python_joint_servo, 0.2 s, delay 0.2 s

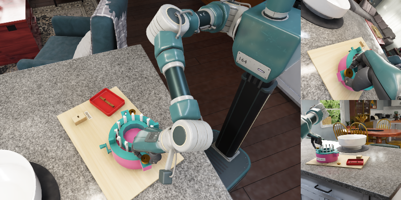R joints 106 -2 -115 68 -95 99 -53, 607 31 110, -2 -6 -100, 45 -89 4, 12, tips 15 29 124, 15 68 125, 6 45 63, -10 43 56, -22 42 51. Torso joints 718. Base. Camera 785 282 721, -41 -52 -75, -78 62 -1
arm.servo_j([1.856, -0.028, -2.012, 1.193, -1.650, 1.737, -0.928])
arm.gripper.move(0.012)
arm.move_thumb(0.015, 0.029, 0.124)
arm.move_index(0.015, 0.068, 0.125)
arm.move_middle(0.006, 0.045, 0.063)
arm.move_ring(-0.010, 0.043, 0.056)
arm.move_little(-0.022, 0.042, 0.051)
torso.move(0.718)
base.move(0.000, 0.000, 0.000)

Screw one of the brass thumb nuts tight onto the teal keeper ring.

arm.servo_j([1.905, 0.106, -2.012, 1.438, -1.790, 1.514, -1.190])
arm.gripper.move(0.016)
arm.move_thumb(0.015, 0.027, 0.124)
arm.move_index(0.015, 0.070, 0.125)
arm.move_ring(-0.011, 0.043, 0.056)
arm.move_little(-0.021, 0.041, 0.051)
